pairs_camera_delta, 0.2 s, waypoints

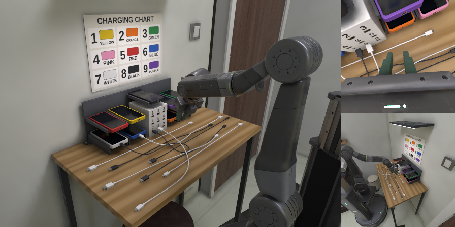R 47 16 1068, -26 61 75, 88 -17 44, 23. Camera 1384, 2 -91 -41

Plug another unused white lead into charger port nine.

position x=+37 y=-8 z=+12 rotation rx=-0.2 ry=+8.9 rz=+3.4
